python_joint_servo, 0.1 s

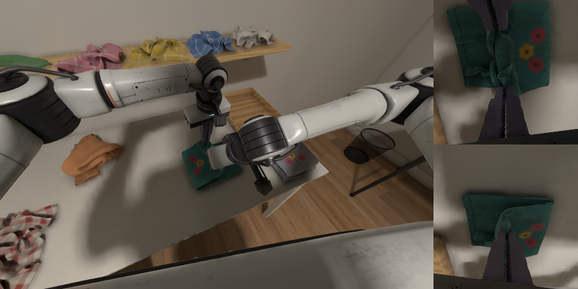R joints 89 35 -97 134 -124 80 91, 399 -60 881, 44 18 -88, -23 97 8, 4. L joints 91 2 -94 75 -97 89 93, 508 -25 878, 15 9 -98, -35 94 4, 4. Torso joints 320. Base. Head -9 51. Camera 145 -12 1284, 62 -10 -78, -15 -99 0
right.servo_j([1.551, 0.617, -1.694, 2.342, -2.164, 1.389, 1.588])
right.gripper.move(0.004)
left.servo_j([1.596, 0.032, -1.646, 1.300, -1.698, 1.551, 1.625])
left.gripper.move(0.004)
torso.move(0.320)
base.move(0.000, 0.000, 0.000)
head.move(-0.154, 0.887)

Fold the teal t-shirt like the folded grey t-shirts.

right.servo_j([1.568, 0.665, -1.730, 2.350, -2.174, 1.351, 1.573])
right.gripper.move(0.006)
left.servo_j([1.585, -0.022, -1.650, 1.224, -1.701, 1.543, 1.612])
left.gripper.move(0.006)
torso.move(0.313)
